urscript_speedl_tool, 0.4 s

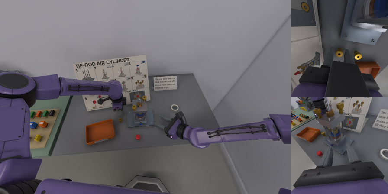R 74 582 300, -68 45 58, 65 -1 76, 44. L -156 652 407, 0 100 0, 9 0 -100, 35. Base. Head 6 51. Camera 680, 0 78 62, 100 0 0

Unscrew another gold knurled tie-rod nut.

speedl(in_tool([0.000, 0.000, 0.000, 0.00, 0.00, 0.00]), a=5) # right
rq_move(136) # right
speedl(in_tool([0.012, 0.009, -0.075, 0.01, 0.00, 0.39]), a=5) # left
rq_move(161) # left
set_base([0.000, 0.000, 0.000])
set_head([0.00, 0.00])
